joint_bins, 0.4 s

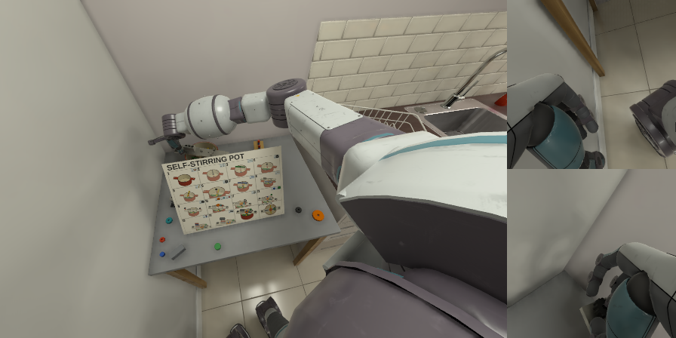R joints 84 29 -98 75 41 -53 73, 861 -108 888, 4 1 -100, 100 -8 4, 13, tips 14 35 133, 36 80 135, 9 55 94. L joints -37 18 -9 114 2 -55 19, 79 221 561, -45 -1 -89, -89 0 45, 30, tips 21 -33 153, 30 -83 154, 6 -83 155. Torso joints 558. Base. Head -36 51. Camera 104 -45 1532, 51 -37 -78, -59 -81 0

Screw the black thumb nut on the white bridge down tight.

128 128 128 128 128 128 128 0 131 135 127 126 121 127 128 128 128 128 128 128 128 128 128 128 64 128 128 128 128 128 128 128 128 128 128 128 128 128 128 128
